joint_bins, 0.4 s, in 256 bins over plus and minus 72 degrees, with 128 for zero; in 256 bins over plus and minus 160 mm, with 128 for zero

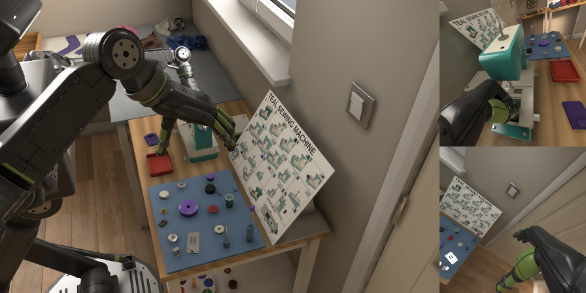R joints 8 118 33 111 -67 83 -146, 361 -335 510, 0 0 -100, 100 0 0, 96, tips 15 -12 123, 21 106 124, 4 106 125, -13 107 122, -28 104 102. L joints 52 50 -46 52 105 -87 -63, 486 375 81, -30 -16 -94, -49 87 1, 0, tips 14 -41 125, 17 -52 126, 6 -44 70, -10 -41 63, -22 -40 57. Torso joints 422. Base. Camera 260 -835 930, 22 73 -64, 96 -30 -1

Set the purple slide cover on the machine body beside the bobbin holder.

128 128 128 128 128 128 128 255 128 128 128 128 128 128 128 128 128 128 128 128 128 128 128 98 155 136 170 141 147 126 0 128 128 128 128 128 127 128 128 127 128 128 126 129 127 127 128 128 128 128
